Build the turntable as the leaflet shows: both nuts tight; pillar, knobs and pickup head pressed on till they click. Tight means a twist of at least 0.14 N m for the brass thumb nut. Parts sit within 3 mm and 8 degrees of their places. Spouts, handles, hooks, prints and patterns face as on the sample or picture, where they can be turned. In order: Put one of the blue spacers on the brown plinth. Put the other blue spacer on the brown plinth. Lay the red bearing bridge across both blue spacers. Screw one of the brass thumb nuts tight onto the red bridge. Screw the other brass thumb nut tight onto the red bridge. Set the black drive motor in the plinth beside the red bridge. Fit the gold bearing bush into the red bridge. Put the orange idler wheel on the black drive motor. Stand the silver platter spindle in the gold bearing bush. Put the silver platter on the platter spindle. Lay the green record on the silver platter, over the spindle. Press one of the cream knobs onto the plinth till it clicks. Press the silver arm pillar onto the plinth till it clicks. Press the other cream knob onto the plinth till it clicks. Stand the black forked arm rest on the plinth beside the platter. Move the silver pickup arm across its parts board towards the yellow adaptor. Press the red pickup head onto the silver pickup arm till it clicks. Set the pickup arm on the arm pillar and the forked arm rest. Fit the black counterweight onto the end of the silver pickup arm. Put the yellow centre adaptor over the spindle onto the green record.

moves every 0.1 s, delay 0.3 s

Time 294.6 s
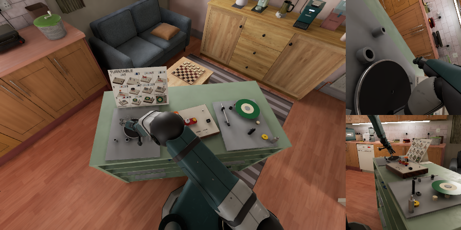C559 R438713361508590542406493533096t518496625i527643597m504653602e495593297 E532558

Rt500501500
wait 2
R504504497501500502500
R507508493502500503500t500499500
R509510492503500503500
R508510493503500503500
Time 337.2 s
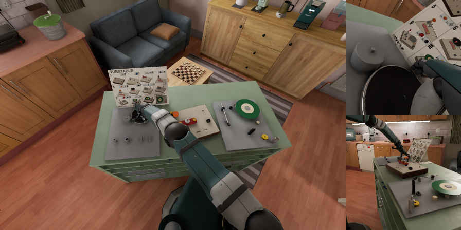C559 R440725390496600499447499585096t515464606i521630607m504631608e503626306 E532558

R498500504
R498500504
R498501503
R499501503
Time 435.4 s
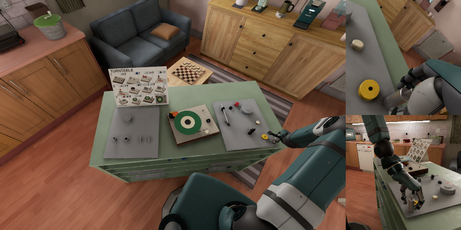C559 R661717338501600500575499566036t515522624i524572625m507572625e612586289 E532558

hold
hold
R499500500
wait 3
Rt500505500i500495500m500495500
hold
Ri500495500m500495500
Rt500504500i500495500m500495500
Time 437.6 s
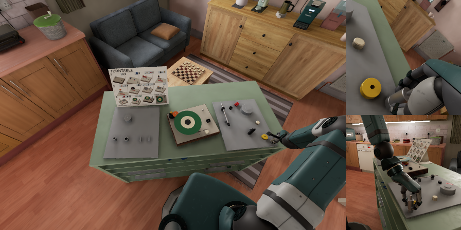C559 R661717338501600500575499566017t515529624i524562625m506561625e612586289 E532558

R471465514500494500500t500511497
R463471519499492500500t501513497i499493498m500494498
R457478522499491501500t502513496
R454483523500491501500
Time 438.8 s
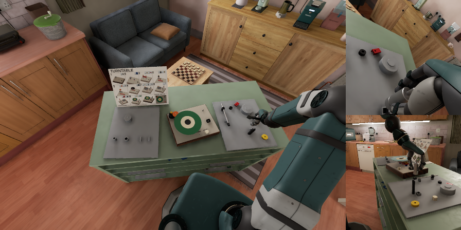C559 R618691360500600500549500587016t515530624i524562626m507561626e583562294 E532558

R451496525500490500500
R451497524500489500500
R450498524500489500500
R450499525500490501500
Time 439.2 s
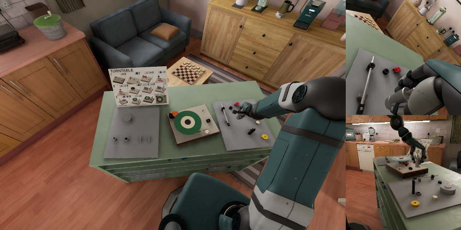C559 R598688370500600500535500594016t515530624i524562626m507561626e573561298 E532558

R450501524500490501500
R451503524501490500500
R452507523501491500500
R454512522500492501500
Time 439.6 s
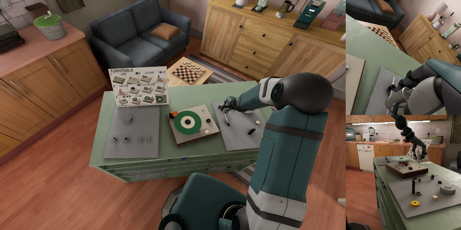C559 R580688379500600499521501598016t515530624i524562626m507561626e566563302 E532558

R462518518500493500500
R474523512501495500500
R486523506
R494520502
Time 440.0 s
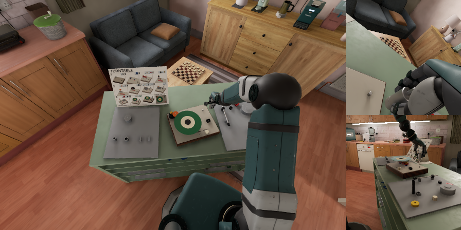C559 R557692390500600499506501600016t515530624i524562626m507561626e555571309 E532558

R498512500500500500500
R499505499
hold
hold
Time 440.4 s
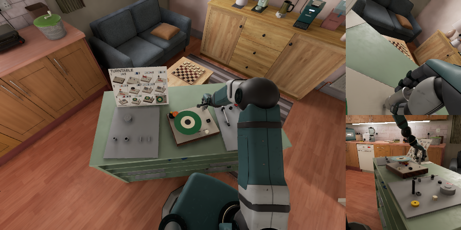C559 R552701393500600500503500600016t515530624i524562626m507561626e554577312 E532558

hold
R500501500
R500503500
R500505500
R500505500
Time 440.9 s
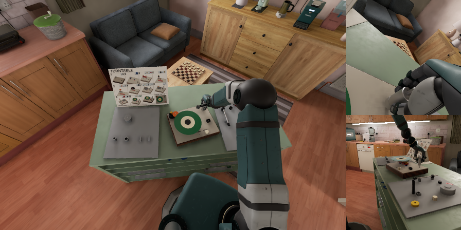C559 R552702393500600500503500600016t515530624i524562626m507561626e554578313 E532558

R500505500
R501507500
R500500500500500500500
hold
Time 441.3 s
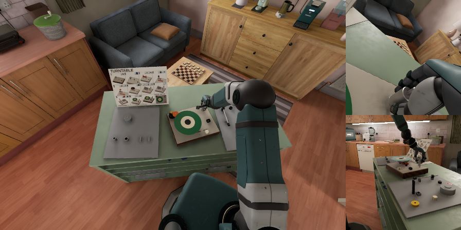C558 R552703393500600500503500600016t515530624i524561626m507560625e554579314 E532558

hold
hold
hold
hold
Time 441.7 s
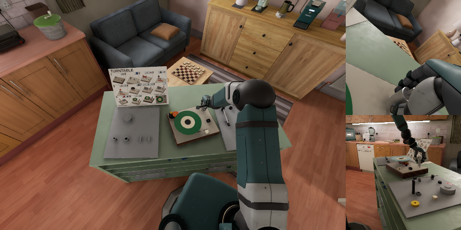C559 R552703393500600500503500600016t515529624i524561625m507560625e554579313 E532558

hold
R500501501
R500501502
hold
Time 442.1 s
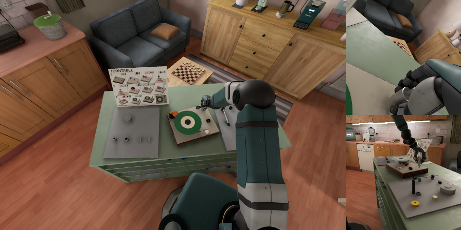C559 R552703393500600500503500600016t515529624i524561625m507560625e554579313 E532558

R499502500
R498501499
R499501498
hold
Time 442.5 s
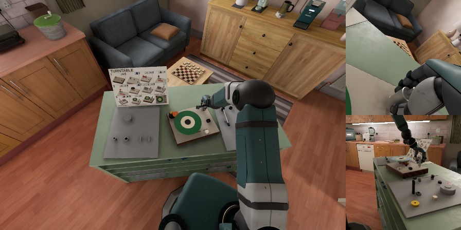C558 R552703393500600500503500600016t515529624i524561625m507560625e554579313 E532558

R500501498
R501501498
hold
R502502499
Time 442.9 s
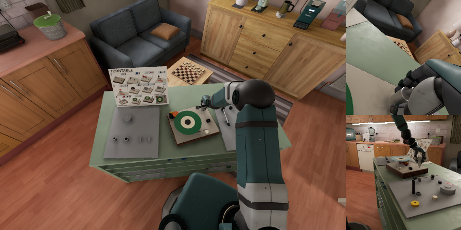C559 R552703393500600500503500600016t515529624i524561625m507560625e553579313 E532558

hold
R502502500
R502502501
R501502502
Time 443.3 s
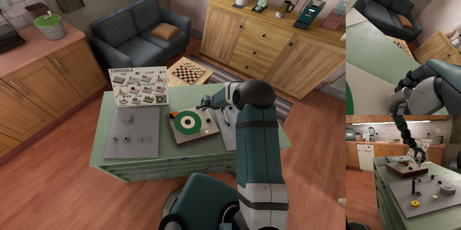C559 R552703393500600500503500600016t515529624i524561625m507560625e554579313 E532558

hold
R499502501
hold
hold
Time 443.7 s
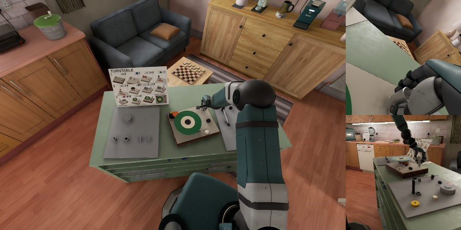C558 R552703393500600500503500600016t515529624i524561625m507560625e554579314 E532558

R500503499
R500504499
R500506499
R500508500
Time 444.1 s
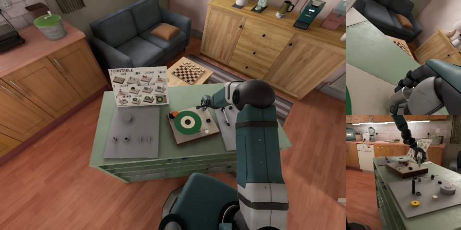C558 R552703393500600500503500600016t515529624i524561625m507560625e554579314 E532558

R500500500
hold
hold
hold
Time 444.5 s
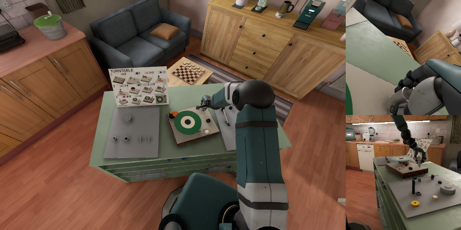C558 R552704394500600501503499600016t515529624i524561625m507560625e554579314 E532558

hold
hold
R500497500
R500495500
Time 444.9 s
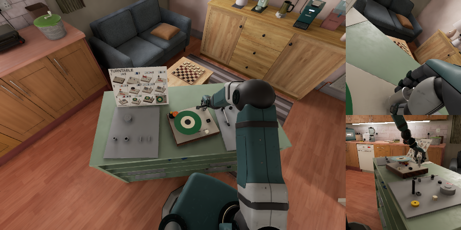C558 R552703393500600500503500600016t515529624i524561625m507560625e554579313 E532558

R500495500
hold
hold
hold
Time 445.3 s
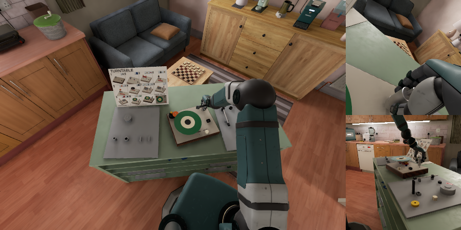C559 R552702393500600500503500600016t515529624i524561625m507560625e554578313 E532558

R502500501
R503500502
R503500502t501513497m499494497
hold
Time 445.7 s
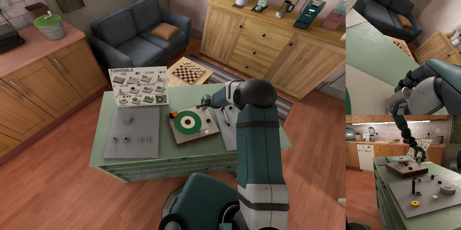C559 R552702393500600500503500600016t515529624i524561625m507560625e554578313 E532558

hold
hold
R500500499
R500502499
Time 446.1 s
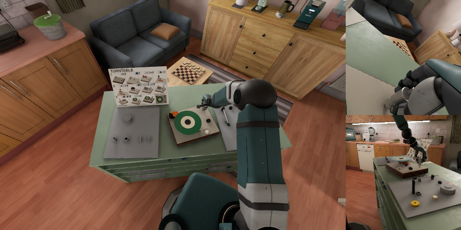C559 R553702394500600500503500600016t515529624i524561625m506560625e554578313 E532558

R500503500
R500504500
R500504500
R500504500
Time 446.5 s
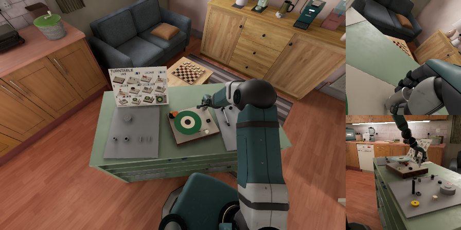C559 R553703393500600500503500600016t515529624i524561625m506560625e554579313 E532558

R500505500
R500505499
R501504499
R501504500
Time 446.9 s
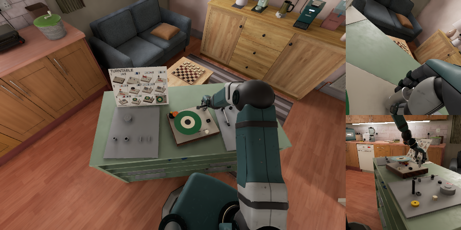C559 R553705394500600500503500600016t515529624i524561625m506560625e554580314 E532558

R500503500
hold
hold
hold
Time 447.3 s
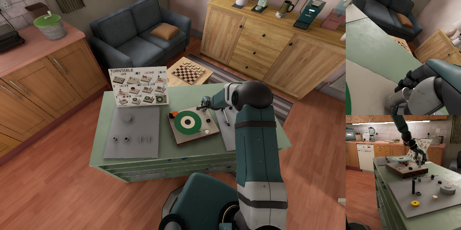C559 R553707394500600500503500600016t515529624i524561625m506560625e554581315 E532558

R501502499t502523492i498489496m500490495
R501504500t504535484i497482493m499484492
R500505500t505539482i497480492m499483491
R500507499t505539482m499482491
R500508500m501483491
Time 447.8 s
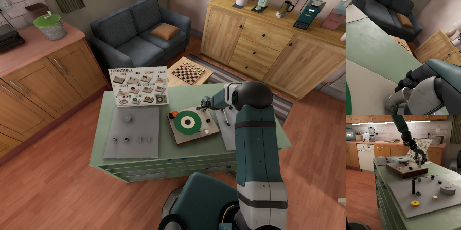C558 R553707394500600500503500600015t515530624i524561625m506560625e554582315 E532558

R500509500i495479491
R500511501t505537482i494479491m503489494
R497513501499500500500t503537481i493480491m500487492
R497515500
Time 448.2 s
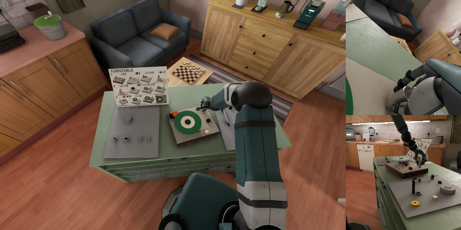C558 R553707394500600501503499600011t515532624i527561625m504555623e554582316 E532558

R498517501
R497518501
R497520500
R499502503500500500500
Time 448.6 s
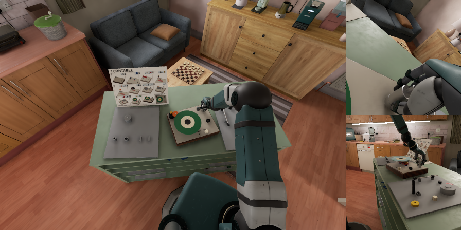C558 R553708395500600501503499600011t517532623i527561625m505555622e554583317 E532558

hold
R499503504500500500500
hold
hold
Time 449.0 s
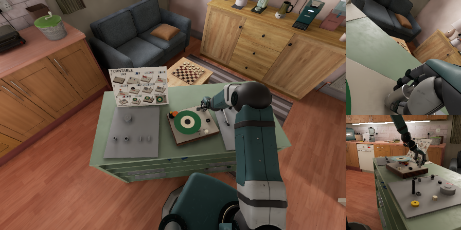C558 R554707394500600501503499600012t517532623i527561625m505555623e554582315 E532558

R501504500
R500500501500500500500
hold
hold
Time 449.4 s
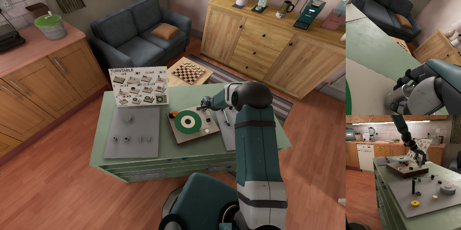C558 R554707394500600502503498600011t517532623i528562625m506556623e554582315 E532558

hold
R500500500
hold
hold
hold
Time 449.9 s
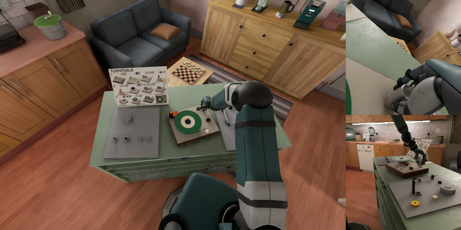C559 R554707394500600502503498600011t517533623i528562625m506556624e554582315 E532558

Rt503535484i493479492
Rt501517494i496490497m500493496
Rt500499500i500501500m500501500
Rt500498500i500502500m500502500
Rt500496500i500504500m500504500
Rt500497500i500504500m500504500
hold
Ri499501500m500504501
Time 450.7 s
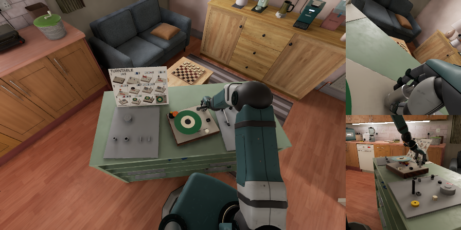C559 R553707394500600502503498600017t517530624i528565626m506558624e554582315 E532558

Rt499499501i498499500m500504501
R501496500i497499500m501504501
R501489500499500500500t499500501i497499500
R500483500t499500500
R500481500
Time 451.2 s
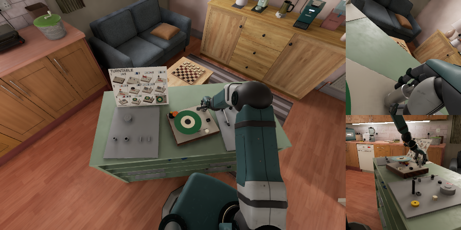C559 R554707394500600502503498600023t517527624i527567626m506564625e554582315 E532558

R500486500
hold
hold
hold
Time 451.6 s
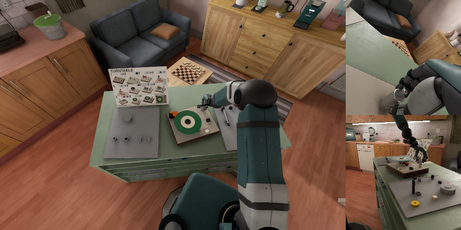C559 R554700394500600501503499600024t516527624i524567626m507566625e554577312 E532558

Rt499499501i499502501
Rt499490502i498513502m499492494
Rt499476502i495526502m498481476
Rt500467499i496532499m499480461
Rt500470497i495526496m499489461
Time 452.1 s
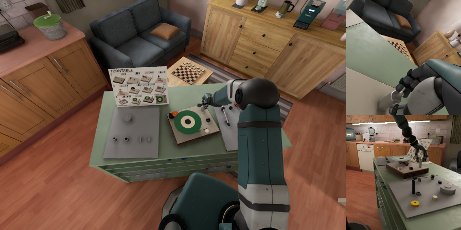C559 R554699394500600501503499600026t515526625i524568626m507566625e554577312 E532558

Rt501482496m500497476
Rm501499488
Ri497502499m501499494
Rt500499500
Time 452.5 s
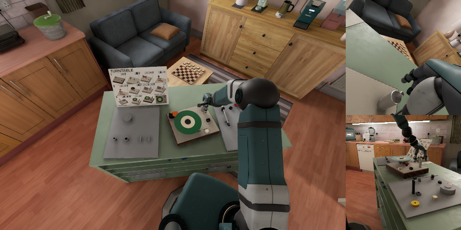C559 R554699394500600501503499600065t515493624i519602625m505545583e554577312 E532558

hold
Rt500502501i500499501
R506498498500502501500t500517502i500489502
R515495496501505502500t500511501i500488501
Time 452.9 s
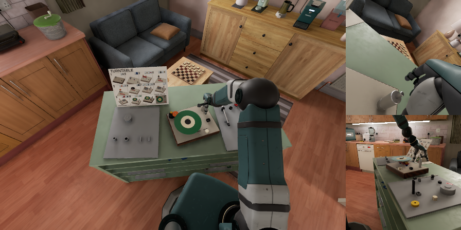C559 R554699394500600501503499600072t515488623i515606624m506544574e554577312 E532558

R528495492501509503500t500512500i500488500
R540499489501513504500t500509500
R547504488502516505500t500512500i500491499
R550506487502516505500t500513500i500488500
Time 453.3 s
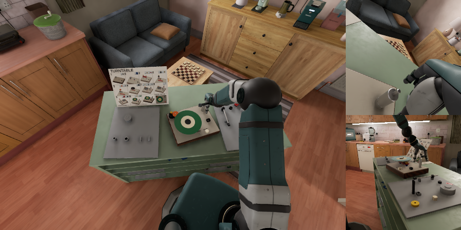C559 R558698393499600502509498600054t515500625i515593627m506544574e558575311 E532558

R551507486502516505500t500510499i500487500
R551507486502517505500t500510500i500488500
R551507486503517505500t500503500i500495500
R551508486503516504500t501517497i502483497m500500498
